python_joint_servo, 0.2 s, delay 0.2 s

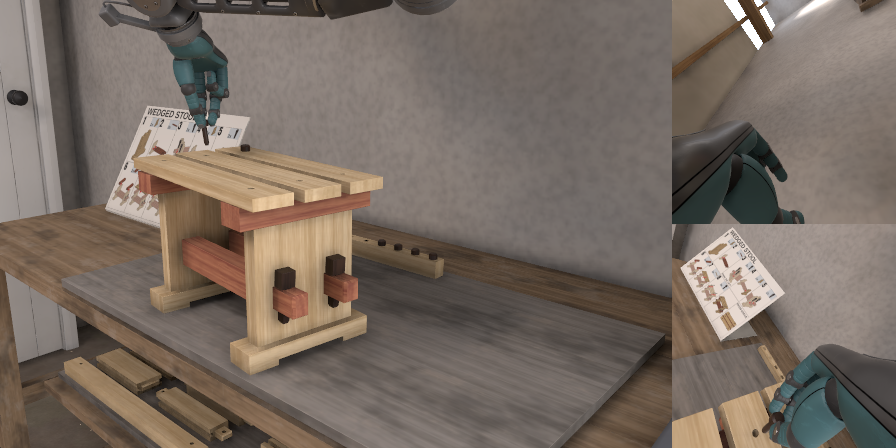R joints -24 8 -72 108 -60 -94 82, 133 33 313, 0 -10 -99, 96 -29 3, 6, tips 14 33 124, 25 55 126, 6 54 125, -10 43 56. L joints 120 14 -95 110 -33 -27 84, 391 -264 987, 69 -72 0, 64 61 -47, 22, tips 16 -21 124, 15 -72 125, 7 -43 74, -10 -40 66. Torso joints 726. Base. Camera -875 -135 422, 96 -4 -27, -4 -100 0
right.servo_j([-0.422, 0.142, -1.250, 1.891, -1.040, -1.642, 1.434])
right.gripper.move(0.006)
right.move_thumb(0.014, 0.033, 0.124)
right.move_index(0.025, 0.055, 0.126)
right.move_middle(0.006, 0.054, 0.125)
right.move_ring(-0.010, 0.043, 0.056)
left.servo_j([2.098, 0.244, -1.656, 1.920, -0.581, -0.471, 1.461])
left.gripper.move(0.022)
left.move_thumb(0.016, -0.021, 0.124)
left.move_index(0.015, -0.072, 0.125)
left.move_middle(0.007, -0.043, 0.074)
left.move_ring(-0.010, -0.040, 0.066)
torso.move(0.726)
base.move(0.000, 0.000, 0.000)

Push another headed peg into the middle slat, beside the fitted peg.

right.servo_j([-0.422, 0.151, -1.246, 1.892, -1.032, -1.629, 1.445])
right.gripper.move(0.000)
right.move_thumb(0.018, 0.043, 0.121)
right.move_index(0.022, 0.046, 0.122)
right.move_middle(0.006, 0.053, 0.124)
